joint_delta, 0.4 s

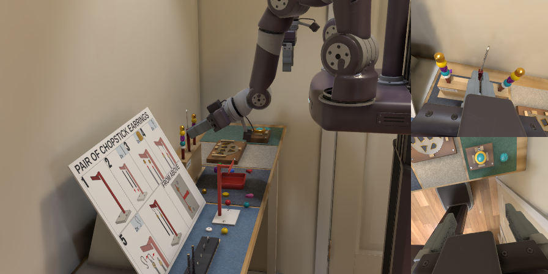R joints 39 -10 25 130 -1 35 -39, 238 -337 1083, 0 -1 -100, 0 -100 1, 94. L joints -30 4 87 77 -146 49 172, 476 63 956, 86 1 -51, 1 -100 0, 7. Torso joints 784. Base. Camera 117 1372 1389, 23 -92 -31, -97 -23 -2

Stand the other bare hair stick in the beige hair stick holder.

R499496495499500510500500 L505515509481487498506493 T496 B500500500
